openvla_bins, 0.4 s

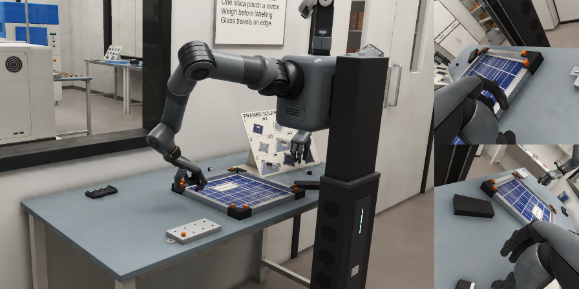R 378 63 2064, -4 97 24, -65 16 -74, 39, tips 17 19 124, 26 75 125, 6 74 125, -13 40 66. L -97 165 1607, -4 97 24, -94 5 -35, 19, tips 18 -22 108, 26 -71 109, 6 -44 75, -13 -40 66. Base. Camera 620, 4 -97 -24

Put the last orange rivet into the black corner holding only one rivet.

128 128 128 128 128 128 104 128 128 128 128 128 128 128 128 128 128 128 128 126 158 46 129 115 124 53 128 128 128 128 128 128 128 128 128 128 128 128 128 128 128
